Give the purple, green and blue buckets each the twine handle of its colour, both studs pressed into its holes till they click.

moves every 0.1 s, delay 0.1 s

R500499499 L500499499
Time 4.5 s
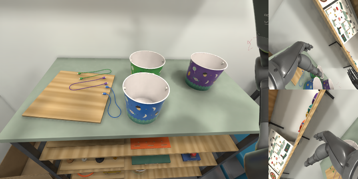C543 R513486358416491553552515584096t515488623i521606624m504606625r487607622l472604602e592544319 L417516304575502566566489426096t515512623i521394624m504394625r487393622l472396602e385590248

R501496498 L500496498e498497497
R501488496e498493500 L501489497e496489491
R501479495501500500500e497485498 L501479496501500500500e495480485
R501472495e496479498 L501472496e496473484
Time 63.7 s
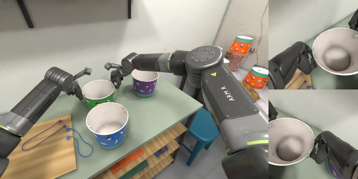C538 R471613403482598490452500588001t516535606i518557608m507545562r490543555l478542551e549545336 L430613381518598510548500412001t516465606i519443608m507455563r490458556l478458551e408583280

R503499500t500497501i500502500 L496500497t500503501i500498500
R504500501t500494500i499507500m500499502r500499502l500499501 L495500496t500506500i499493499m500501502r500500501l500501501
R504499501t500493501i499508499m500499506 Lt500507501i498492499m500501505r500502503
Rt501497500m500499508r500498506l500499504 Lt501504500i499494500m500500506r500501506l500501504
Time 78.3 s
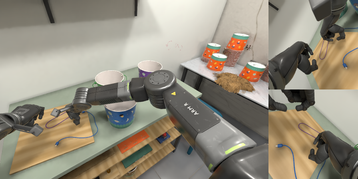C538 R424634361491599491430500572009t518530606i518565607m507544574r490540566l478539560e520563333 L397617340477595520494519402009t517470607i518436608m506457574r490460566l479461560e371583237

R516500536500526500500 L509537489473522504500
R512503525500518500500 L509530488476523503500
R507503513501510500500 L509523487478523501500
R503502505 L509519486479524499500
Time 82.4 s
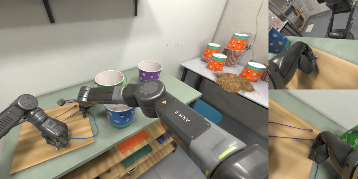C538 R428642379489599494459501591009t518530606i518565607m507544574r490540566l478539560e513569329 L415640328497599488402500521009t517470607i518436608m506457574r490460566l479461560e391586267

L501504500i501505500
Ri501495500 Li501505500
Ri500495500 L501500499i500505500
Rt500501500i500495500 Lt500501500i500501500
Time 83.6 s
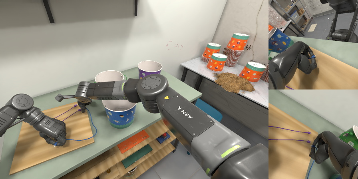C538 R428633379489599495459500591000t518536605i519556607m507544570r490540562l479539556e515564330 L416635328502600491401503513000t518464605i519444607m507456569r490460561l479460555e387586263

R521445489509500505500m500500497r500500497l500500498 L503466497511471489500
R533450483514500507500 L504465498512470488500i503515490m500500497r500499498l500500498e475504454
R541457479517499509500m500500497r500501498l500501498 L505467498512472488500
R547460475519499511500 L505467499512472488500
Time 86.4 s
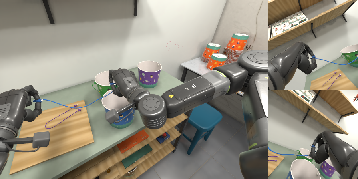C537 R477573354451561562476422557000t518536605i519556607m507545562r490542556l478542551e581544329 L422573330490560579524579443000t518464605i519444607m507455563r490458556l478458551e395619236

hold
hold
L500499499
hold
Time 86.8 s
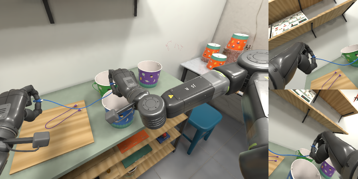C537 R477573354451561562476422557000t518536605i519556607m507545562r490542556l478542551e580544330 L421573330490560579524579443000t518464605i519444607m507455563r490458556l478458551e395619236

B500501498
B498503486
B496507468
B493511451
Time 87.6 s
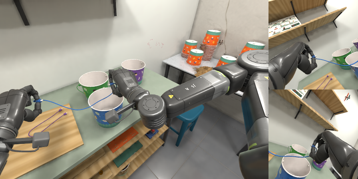C537 R477573354451561563476421557000t518536605i519556607m507545562r490542556l478542551e581544330 L421573330490560579524579443000t518464605i519444607m507455563r490458556l478458551e395619236

hold
hold
hold
hold
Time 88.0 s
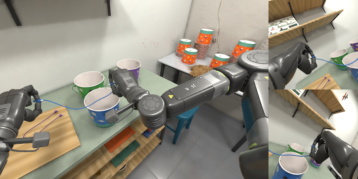C538 R477573354451561562476422557000t518536605i519556607m507545562r490542556l478542551e581544329 L421573330490560579524579443000t518464605i519444607m507455563r490458556l478458551e395619236

hold
hold
hold
Lt502485492i504516489r500499500
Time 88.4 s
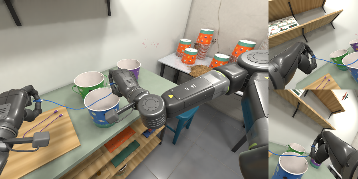C537 R477573354451561562476422557000t518536605i519556607m507545562r490542556l478542551e581544330 L421573330490560579524579443000t518464605i519444607m507455563r490458556l478458551e395619236

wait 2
R503503503498499499500 L506503500498498499500
R508509508495497497500 L513509502495496497500
R516518516491494495500 L525518504491493494500
R523526523488491492500 L535526507488490492500
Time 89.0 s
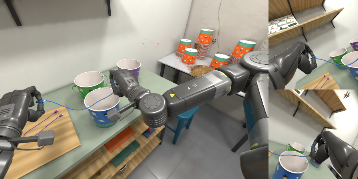C537 R478575355451563560473424559000t518536605i519556607m507545562r490542556l478542551e584545328 L424575330489563577527577441000t518464605i519444607m507455563r490457556l478458551e398620239

R529533529484488490500e540502474 L546533508484487490500e544503542
R532537533481486489500e532496476 L551537509481485488500e547497544
R530537533480487488500e519492484 L548536509481485488500e551496539
R524534531481488489500t502515492i504485489r500501500 L542534510482487488500e553498531
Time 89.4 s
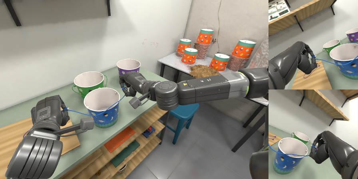C537 R488588365453580538455441568000t518536605i519556607m507545562r490542556l478542551e597546319 L439588333487578561546559434000t518464605i519444607m507455563r490457556l478458551e414623253

R512523523486491492500 L524524510486491491500e533496521
R501512517490495494500 L508514509490495493500e514493514
R495507512493498494500 L499508508492498494500e501491511
R495506511493499493500e473473508 L499507508493498494500t501489495i503512491r499500499e499491510
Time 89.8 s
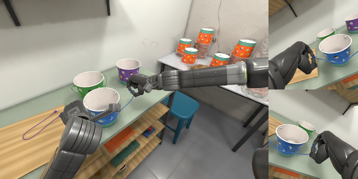C538 R494599374460590514441462571000t518536605i519556607m507545562r490543556l478542551e593537319 L451599336491590542562538431000t518464606i519444607m507455563r490457556l478458551e428621262

R497507512493499494500e474480508 L499507509493498494500t501494498i502509494m500499499e499491510
R495506513494499494500e474486509 L497506511493499494500t501495498i502508495e497491509
R490504513494500494500e474492510 L492504512493500494500e493490508
R486502512494500493500e477501512 L487503512494500494500t500494498e490490508
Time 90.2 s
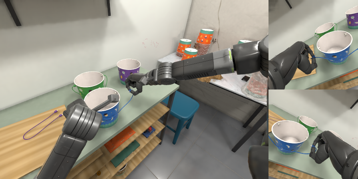C538 R493603380467594505437474573000t518536605i519556607m507545562r490543556l478542551e583528323 L451603340498595532566526430000t518465606i519444608m507455562r489457556l478458551e428618266

R485502511493500494500e482509512 L486503512494500493500e490490507
R486503511493500494500e484515513 L487504512494500493500e490489508
R482507514492500493500e478522516 L484506517493500493500e485485509
R478512518492500491500e469529520 L480511522491500492500e480481509
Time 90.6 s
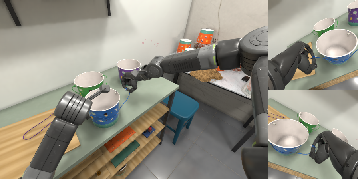C538 R488604384475597496435487575000t518536605i519556607m507545562r490543556l478542551e575531327 L447604345506597524568513428001t518465606i520444608m507454562r489457555l478458551e424613269

R478515517493500493500 L481514521493500493500t501493497m500501501e479482506
R484514511 L486514514496500496500t501491496i501510493e481488501
R491511505499500499500 L493511506499500498500t501489495i501512492e486494499
R496506501 L497506502t502488494i502512491e490496499
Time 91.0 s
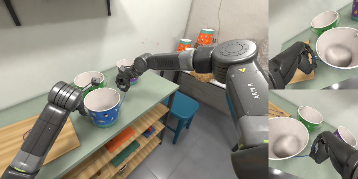C538 R481610390484598486434500575000t518536605i519556607m507545562r490543556l478542551e565540333 L441610352514598514569500427000t518465606i519444608m507455563r489457555l478458551e417607271

L499502500t501487494i502513491e494497499
R499500500
hold
hold
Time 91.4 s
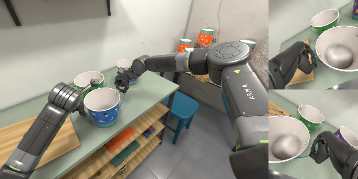C538 R480612391484598486434500575000t518536605i519556607m507545562r490543556l478542551e563542334 L440612353515598514569500427000t518465606i519444608m507455563r489457555l478458551e413606271

R500499498
L500499499
hold
R499498497 L500499500
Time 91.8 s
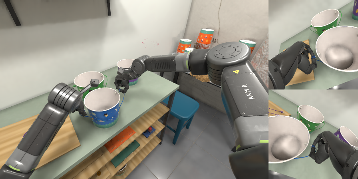C538 R480613391485598486434500575000t518536605i519556607m507545562r490543556l478542551e563542334 L440612353515598514569500427000t518464606i519444608m507455563r489457555l478458551e414606270

R497499495 L500499500e496495502
R496499493 L501498502e494493503
R495499491t502514493i504484488e500501500 L501498502e495492503
R494498492e501503501 L502499502e496492504
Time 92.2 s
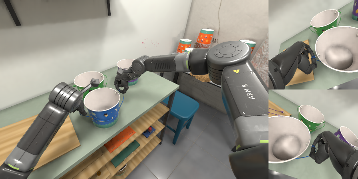C538 R479613390485598486434500575000t518536605i519556607m507545562r490543556l478542551e563541334 L440612354515598514569500427000t518464606i519444608m507455563r489457555l478458551e412604271

R495498494e500504501 L502498502e496492503
R497499495e499503501 L502499501e496493503
Le495493502
R498499498 L500500499
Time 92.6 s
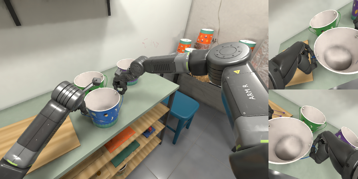C538 R478613388485598487434500575000t518536605i519556607m507545562r490543556l478542551e563542334 L441612355515598514569500427000t518464606i519444608m507455563r489457555l478458551e411602272

R498500498 L500501500e495494501
R498501498 Lt502487494i502514490e494493501
R498502498 L500501500t503485493i503516489
Lt503484491i503517487e495494501
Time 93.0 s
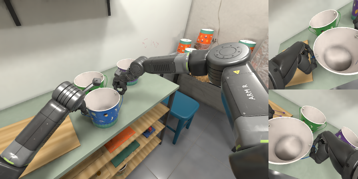C538 R477613388484598486434500575000t518536605i519556607m507545562r490543556l478542551e563542334 L441613356515598514569500427000t517464606i519444608m507455563r489457555l478458551e408599272

L500501500
Lt503485492i504516488e495494501
Lt503488495i503514491m500499499
Lt502486494i503515490
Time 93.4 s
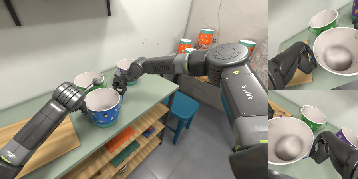C538 R477613388484598486434500575000t518536605i519556607m507545562r490543556l478542551e563542334 L441613356515598514569500427000t518464606i519444608m507455563r489457555l478458551e407598273

Lt503485492i504516488
Lt503484492i504517488
R498499498 L500499499m500500501
R498499497 L501499499
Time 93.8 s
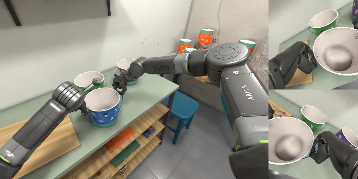C538 R477613388484598486434500575000t518536605i519556607m507545562r490543556l478542551e563542334 L441613356515598514569500427000t518464606i519444608m507454562r489457555l478458551e406597273

R497499496 L502498500
R496498495 L504498502
R494498494 L505498503
R494498493 L506498503
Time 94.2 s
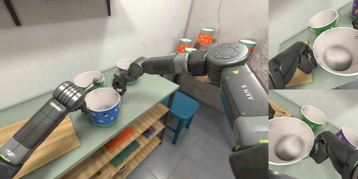C538 R477613388484598486434500575000t518536605i519556607m507545562r490543556l478542551e562542334 L441613356515598514569500428000t518464606i519444608m507454563r489457555l478458551e407597273

R493498493 L505498503
R494498494
R493498494 L504499501
hold
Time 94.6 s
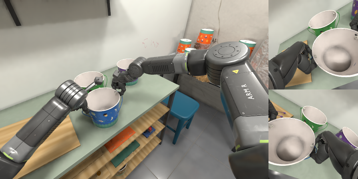C538 R476613387484598487435500576000t517536605i519556607m507545562r490543556l478542551e562542334 L442613357515598514569500428000t517464606i519444608m507454563r489457555l478458551e408596274

L505499501
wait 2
R496499496 L503499500
R498499497t502511495i503487491 L502499499t503488495i503514491
R499499498t501504499i501495498 Lt501496498i501505497
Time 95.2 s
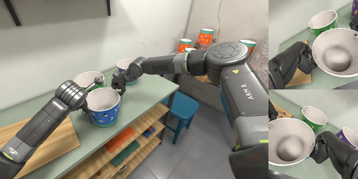C538 R476613387484598486435500576000t516536605i519556607m507545562r490543556l478542551e562542334 L442613357515598514569500428000t516464606i519444608m507454563r489457555l478458551e408597274

Rt500499500i500501500 L501499498t500501500i500499500
R499499499t500499500i500501500 L500499498i500499500
R500500499t500498500i500502500 L499500497t500502500i500498500
R502500501t500497501i500502500 L497500496t500503500i500498500
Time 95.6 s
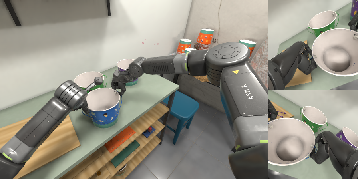C538 R476613387484598486434500575002t516535606i518558608m507545562r490543556l478542551e562542334 L442613357515598514569500427002t516465606i518442608m507454563r489457555l478458551e408597274

R504500502t500494500i499506500m500499502r500499501l500499501 L496500495t500506501i499493499m500501502r500501501l500501501
Rt501493500i499508499m500499506r500500503 Lt501507500i499491499m500501505r500501502
Rt501497500i499505500m500500507r500499504l500499504 L498499498t501504500i499494499m500500506r500501505l501502505
Rm500500506r500498507l501497505 Lt501501500i500498500m500500506r500501504l501501504
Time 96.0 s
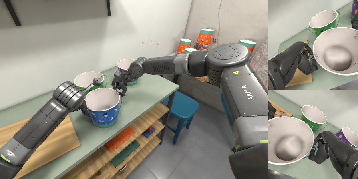C538 R477614388485598486434500575011t517528606i518565607m507544566r490542558l478541552e563543334 L442613356515598514569500427012t517472606i518434607m507455566r490458557l478459552e407597273

Rm499500506l501498506 Lm500500505r500501506l501501506
Rr500499504l500500503 Lm500501504r500501505
Rr500500502l500501503 Lm500501503r500501505l500501504
Rm500500502r500500502l501500502 Lr500500502l500500502
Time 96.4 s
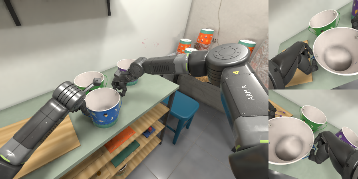C538 R477614388485598486434500575011t517529606i517566608m506544573r490540564l478539557e563543334 L441613356515598514569500427012t517472606i518434607m507456573r490460564l479461558e407597273

R499498498l501500501 Lr500500501
Rl500500501
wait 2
R501495500i500499500 L499496498t500499500i500501500e496495501
R502490501 L497491496t500496499i500503499m500500499r500500499l501500499e492490501
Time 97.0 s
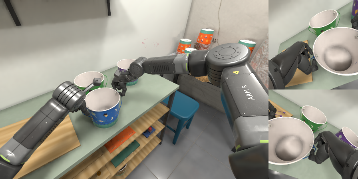C538 R477613388485598486434500575011t517529606i517566608m506544574r490540566l478539560e563543334 L441613356515598514569500427012t517472606i518434607m507456574r490460566l478461560e407597273

R506478503501500501500t500502499i500497499m500500499l501500499 L492479492501500501500t500499500i500501500m500500501r500500501l501500500e483480500
R509468503503501502500t500501500i500499500m501500500l501500500 L487468488503501502500t500496499i500504499m500500499r500500499l501500499e478477498
R512461499508503505500t500502500i500498499m500500499 L478461484508503505500t500501500i500501500m500500501r500500501l500501500e471481489
R512461492513505508500t500500501i500500501m500500501e531482486 L472461481513506508500t501497499i501504499m500500499r500500499l500500499
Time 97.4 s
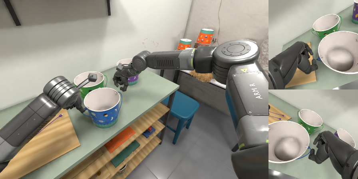C538 R480604389483598489435497576009t517530606i518564608m507543574r490540566l479539559e566540333 L438604353513598517568503427007t517469606i518437607m507456573r490460565l479461559e401590272

R510466487516506510500e533484484 L470467481516507510500t500502501i500499501m500500501r500500501l500500501
R507475484516506510500e531494486 L472475483516507511500
R505481483515506509500e530511490 L475481485515507510500
R505480483516506510500i500500499e534531492 L473480486517507511500e475506464
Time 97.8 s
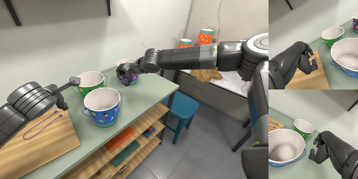C537 R483592386470595512443472577009t517530607i518564608m506543574r490540566l479539560e578534328 L426592348502593536559528424008t518470606i518437608m507457574r490460566l479461560e388588264

R508477482519507513500e537544491 L469477483519508513500
R510473481522508514500 L465473480522509514500
R511470478525510516500 L460470477524510516500
R510469477526510516500e519535490 L460470477525511516500
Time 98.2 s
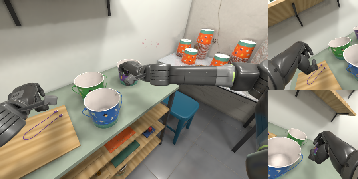C538 R486583380458582539458444571009t517530607i518564608m506543575r490540566l479539560e591548323 L413582342492579561543557430009t517470607i518436608m507457574r490460566l479461560e376589246

R507475481521508514500 L468476481520509513500
R505483488514505509500 L480485488513506508500
R502492495 L491493495506503504500
R502498500502501501500
